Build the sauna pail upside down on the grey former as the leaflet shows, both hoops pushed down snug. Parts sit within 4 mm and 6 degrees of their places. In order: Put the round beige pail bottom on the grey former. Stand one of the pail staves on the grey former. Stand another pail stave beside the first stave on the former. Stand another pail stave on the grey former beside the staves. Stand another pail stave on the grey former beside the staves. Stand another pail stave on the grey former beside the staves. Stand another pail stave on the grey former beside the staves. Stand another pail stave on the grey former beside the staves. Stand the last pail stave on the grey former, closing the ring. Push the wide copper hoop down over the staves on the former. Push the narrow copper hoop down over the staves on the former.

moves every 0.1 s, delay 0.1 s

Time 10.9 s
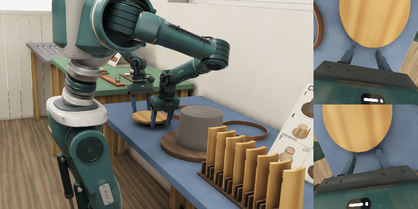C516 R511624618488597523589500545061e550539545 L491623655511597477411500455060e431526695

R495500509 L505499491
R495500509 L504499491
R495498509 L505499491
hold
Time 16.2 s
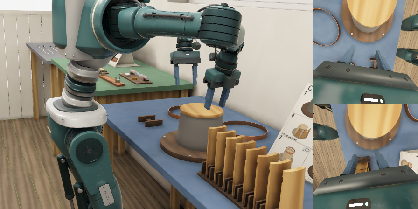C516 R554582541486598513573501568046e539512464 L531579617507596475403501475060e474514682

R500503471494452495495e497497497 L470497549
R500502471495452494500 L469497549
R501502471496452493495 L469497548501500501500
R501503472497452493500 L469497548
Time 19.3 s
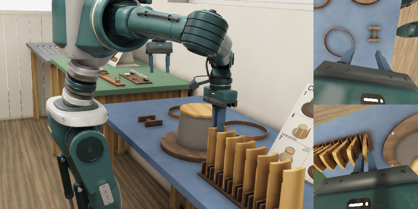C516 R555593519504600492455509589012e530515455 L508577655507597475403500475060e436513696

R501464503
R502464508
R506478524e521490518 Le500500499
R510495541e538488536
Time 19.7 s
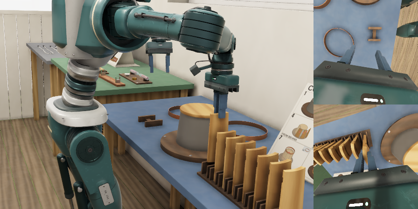C516 R555579522504600493455508589012e532512457 L508577655507597475403500475060e436513696

R513506551e544489547
R512510551e539493550
R506513545
R501516538
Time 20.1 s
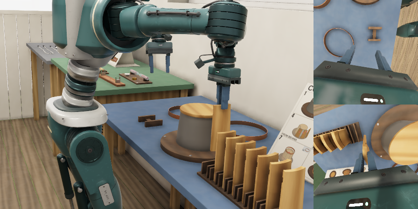C516 R561581542504600492455509589012e548509476 L508577655507597475403500475060e436513696

R498516528
R497513520500500500500
R497508511
R499503505
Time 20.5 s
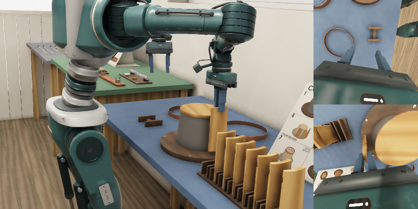C516 R560587554504600492455509589012e554511486 L508577655507597475403500475060e436513696

R500501501
hold
hold
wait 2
R497503504500501500500
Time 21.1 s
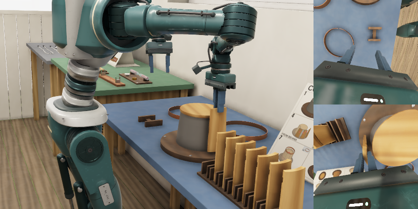C516 R560588554504600492455509589012e554511486 L508577655507597475403500475060e436513696

R495506509501502500500
R495506510501502500500
R497503508
R498503505
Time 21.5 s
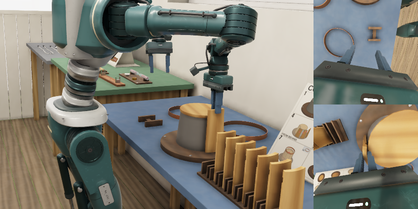C516 R558590558504600493457508590012e555512489 L508577655507597475403500475060e436513696

R498504503500500500511
hold
hold
hold
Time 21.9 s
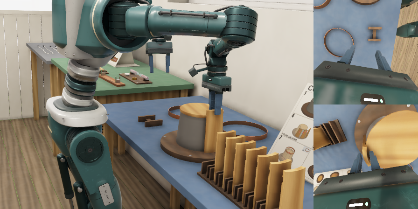C516 R558591558504600493457508590023e555512490 L508577655507597475403500475060e436513696

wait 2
R501487500
R501475497500500500505
R501474483
R501482466
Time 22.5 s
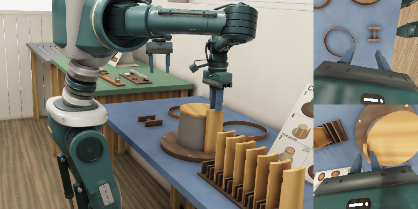C516 R558584557504600493457508590028e554510486 L508577655507597475403500475060e436513696

R502492453
R503499448500499500503
R503503445
R503503445499499500500
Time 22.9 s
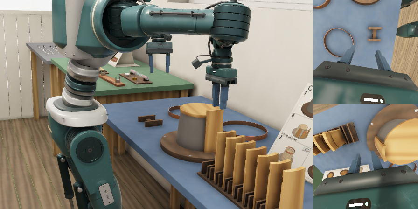C516 R559581538504600493456508590031e541511466 L508577655507597475403500475060e436513696

R503503446499499500500
R504503450499499500503
R503503459
R502502471
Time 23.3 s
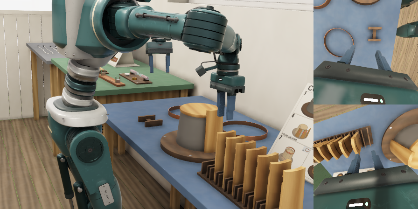C516 R559583516504600493455508589034e524514452 L508577655507597475403500475060e436513696

R501501484
hold
hold
R500500500
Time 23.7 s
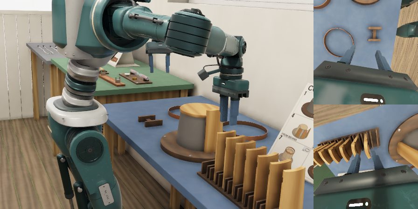C516 R560583510504600492455508589034e521515449 L508577655507597475403500475060e436513696

hold
hold
hold
R500511500
R500522499
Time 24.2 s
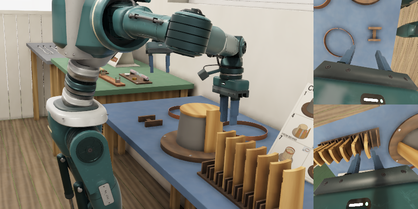C516 R560584510504600492455509589034e521515450 L508577655507597475403500475060e436513696

R500525499
R500520500
R500512500
R500504500
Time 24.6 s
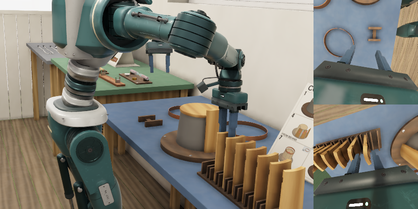C516 R560593509503600492455509589034e523515451 L508577655507597475403500475060e436513696

hold
R500500500500500499466
R500500500
hold
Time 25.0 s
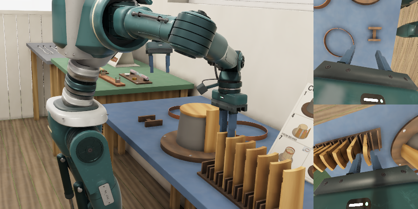C516 R560593509504600492455509589019e523516451 L508577655507597475403500475060e436513696

hold
hold
hold
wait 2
R500486500
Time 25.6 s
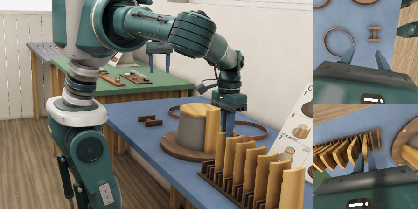C516 R560593509504600492455509589012e523516451 L508577655507597475403500475060e436513696

R500472501
R502463504500498500500
R504464510500495501500
R510477527500488500500
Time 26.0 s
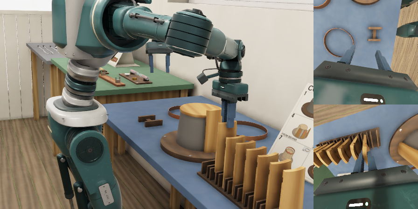C516 R560581510504600492454509588012e522515450 L508577655507597475403500475060e436513696

R516493545500481500500
R519503554500477500500
R519505555500476500500e544484545 Le500500501
R518505554501476499500e539483548
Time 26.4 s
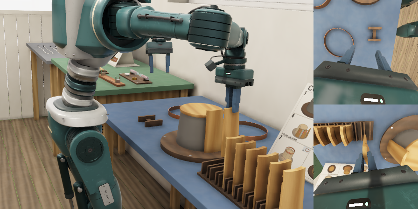C516 R567579529505600493431509572012e540511465 L508577655507597475403500475060e436513696

R519503554501477499500
R517506555501477500500
R516507553501478500500
R506511546500484499500
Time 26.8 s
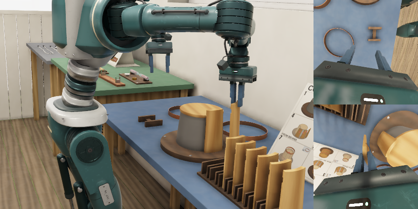C516 R574580549507600495413508549012e551508480 L508577655507597475403500475060e436513696

R496514538500489499500
R491514528501494499500
R491512519501497500500
R494508511
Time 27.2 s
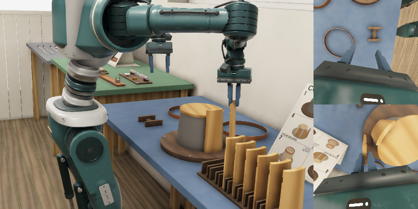C516 R574586566509600497406509532012e557510497 L508577655507597475403500475060e436513696

R497504505500499500500
hold
hold
hold
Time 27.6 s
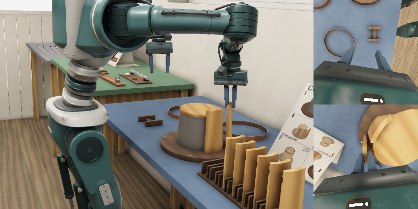C516 R572588568508600497405509531012e558511498 L508577655507597475403500475060e436513696

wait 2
R495502501500501500500
R490505503500502500500
R489506503
R491504503
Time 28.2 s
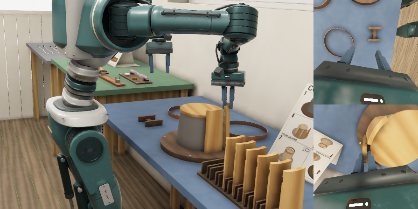C516 R569589569509600497406509532012e558512499 L508577655507597475403500475060e436513696

R494504502
R496504501500500500511
hold
hold
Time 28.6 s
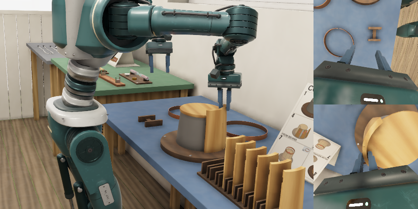C516 R568591570509600497406509532023e558512500 L508577655507597475403500475060e436513696

hold
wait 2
R500486500500501500500
R500473498500504500504e498483494
R500473489500518501500
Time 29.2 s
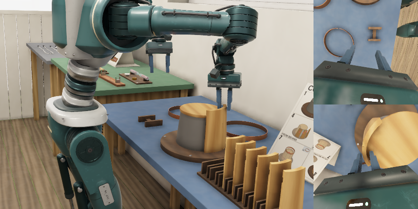C516 R568587570509600497406509534023e558509499 L508577655507597475403500475060e436513696

R499482479500533502500
R498492473501542502500
R499498471501546502500
R498501470501547502500
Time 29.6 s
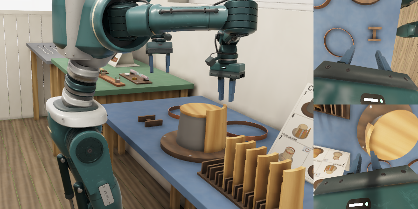C516 R567580561505600495432507573027e555508489 L508577655507597475403500475060e436514696

R498502471501547502500
R498502471502547501500e487500473
R499501471502548501503e485501471
R499500472502548500500e483503470
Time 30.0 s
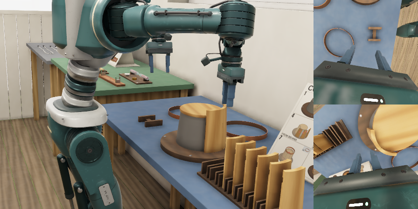C516 R566581550501600496485504599027e551509480 L508577655507597475403500475060e436514696

R500501472501547500500e483505473
R500502472501547500500e481506472
R500501471502547500500e479504474
R499502471501547499500
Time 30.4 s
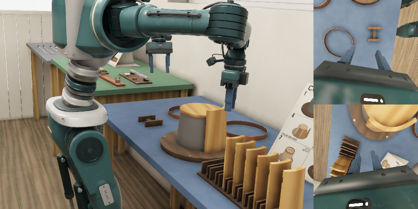C516 R566581537500600500559501581030e541511466 L508577655507597475403500475060e436513696

R500501471501547499500
R500501471500547499500
R500501471500548498503
R500501471500548498500
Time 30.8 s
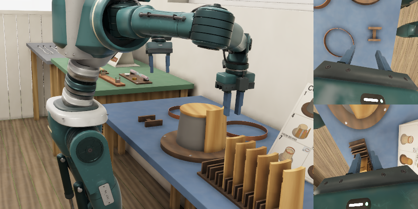C516 R565582525502600501597498526031e531513456 L508577655507597475403500475060e436513696

R500501470500547498500
R500501470499547499500
R500502470499547499500
R500502471498547499500
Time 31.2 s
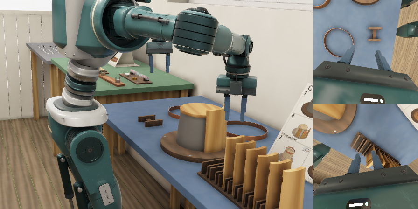C516 R565582512505600498591495458033e521515450 L508577655507597475403500475060e436513696

R499501472498545499500
R499501477498536499500
R499501483499526499500
R500500491499514500500
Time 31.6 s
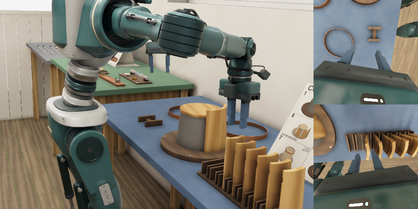C516 R565583501504600493553492416033e515515447 L508577655507597475403500475060e436513696

R500500497499506500500
hold
R500500500500500500500
hold
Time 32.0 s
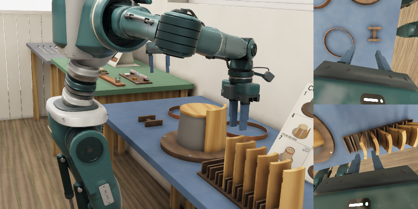C516 R565583500504600492545491411033e515515447 L508577655507597475403500475060e436513696

hold
R499512500
R499523499
R499526499
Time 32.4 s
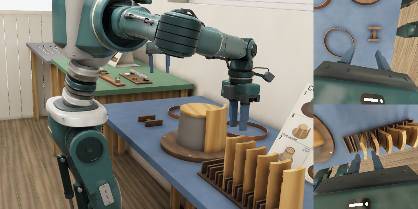C516 R564586500504600492545491411033e516515447 L508577655507597475403500475060e436513696

R500521500
R500512500
hold
hold
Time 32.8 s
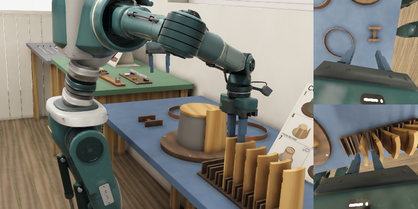C516 R564593499504600492545491411033e517515448 L508577655507597475403500475060e436513696

R500500500500500500467
hold
hold
hold
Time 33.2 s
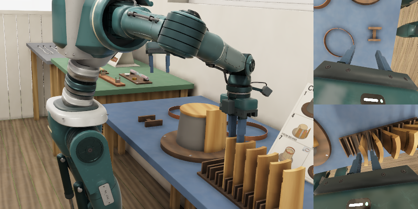C516 R564593499504600492545491411017e517515448 L508577655507597475403500475060e436513696

hold
hold
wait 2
R500485500
R500470502500499500500
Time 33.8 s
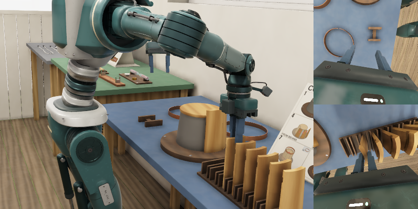C516 R564593499504600492545491411012e517515447 L508577655507597475403500475060e436513696

R502461508500496500500
R505463517500491500500
R511476535500482500500
R516492551500474500500
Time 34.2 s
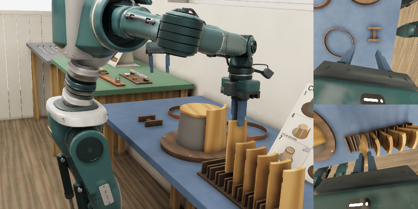C516 R566578504505600493553491416012e521514449 L508577655507597475403500475060e436513696

R518501560500469500500
R518502561501468500500
R518501560501468500500e542495544 Le500500501
R518501560501469499500e538493548
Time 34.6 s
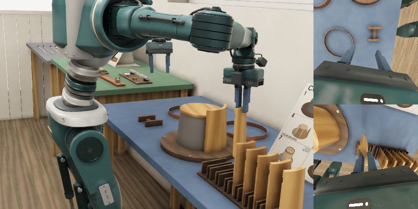C516 R574578529507600495584492447012e541513466 L508577655507597475403500475060e436513696

R518501561501469499500e534496549
R518502561500468499500e529499550
R515502561500468499500
R510503561501468499500
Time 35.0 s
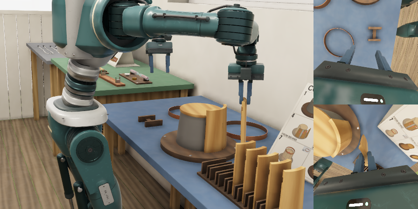C516 R581578554508600499599492490012e554512487 L508577655507597475403500475060e436514696

R502504561501469500500
R494507559501470500500
R483512547501476499500
R475516533501484499500
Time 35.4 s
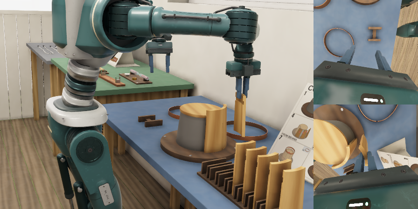C516 R581581580508600503594492533012e559515507 L508577655507597475403500475060e436514696

R474516519500491500500
R478513511500495500500
R486508505
R493504502
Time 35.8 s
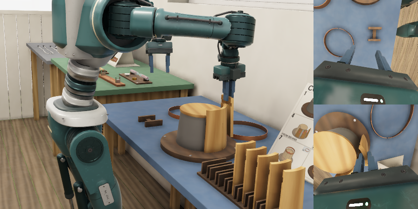C516 R572587587508600504589491545012e560517512 L508577655507597475403500475060e436514696

hold
hold
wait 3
R496504497499501500500
R492507495499502500500
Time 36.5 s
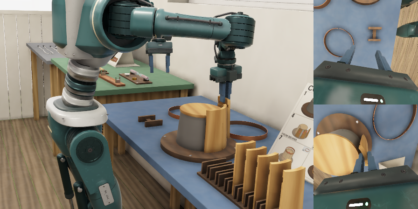C516 R571587588508600504589491545012e560518512 L508577655507597475403500475060e436514696

R490507495499502500500
R492505496
R494504497
R497504498500500501511
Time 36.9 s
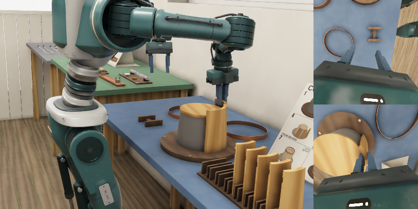C516 R567590586508600503590492543012e560519511 L508577655507597475403500475060e436514696

R499503499
hold
hold
hold
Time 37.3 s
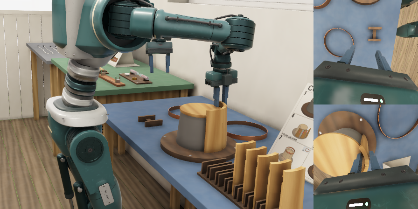C516 R567591585507600503590492543023e560519511 L508577655507597475403500475060e436514696

hold
R500485499e501488499
R500472495500502500504e500483493 Le500499500
R501472478500511500500
R502483458500520500500
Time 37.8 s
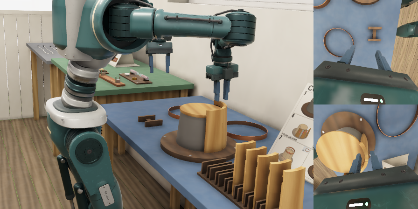C516 R567582582508600502592492537027e559514506 L508577655507597475403500475060e436513696

R503495443500526500500
R503499440500528500500
R502501438499529500500
R502502438499528501503
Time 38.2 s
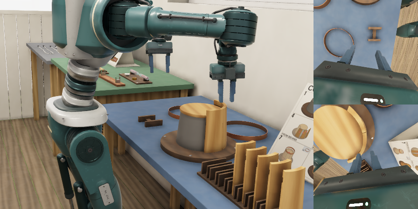C516 R568581557509600499600491499027e553514484 L508577655507597475403500475060e436513696

R503502438500528501500
R503502439500529500500
R503502439499529500500
R503502439499529500500
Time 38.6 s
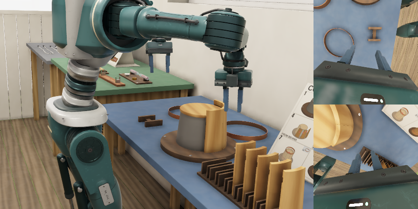C516 R568582531507600497591492458030e539515463 L508577655507597475403500475060e436513696

R503502438500528500500
R502502438500528500503
R503502439499528500500
R503501442499527500500
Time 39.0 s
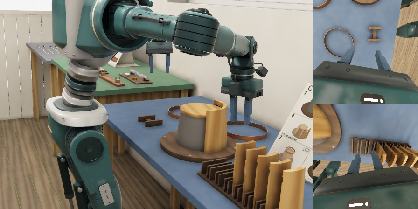C516 R569583505506600494566492425033e521515449 L508577655507597475403500475060e436513696

R502501453499522500500
R501501466500516500500e479503490 Le500500501
R501501482500509500500
R501500493
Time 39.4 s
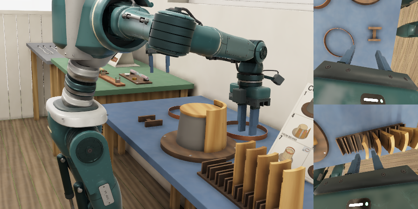C516 R569583490504600493546492411033e511515445 L508577655507597475403500475060e436514696

hold
hold
hold
R500511499
R501522499500501500500
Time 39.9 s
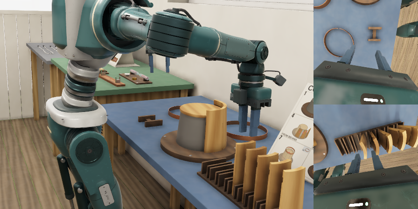C516 R569583490504600493545492411033e511515445 L508577655507597475403500475060e436513696

R501524499
R500520500
R500511500
R500504500
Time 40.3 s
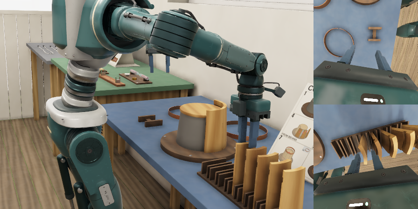C516 R569593489504600493545492411033e514515446 L508577655507597475403500475060e436513696

hold
R500500500500500500467
hold
hold
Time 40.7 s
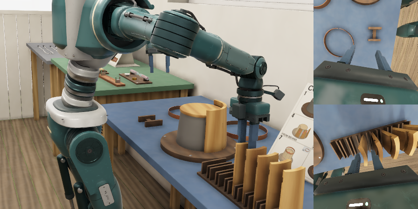C516 R570593489504600493545492411024e514515446 L508577655507597475403500475060e436513696

hold
hold
hold
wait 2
R500485500
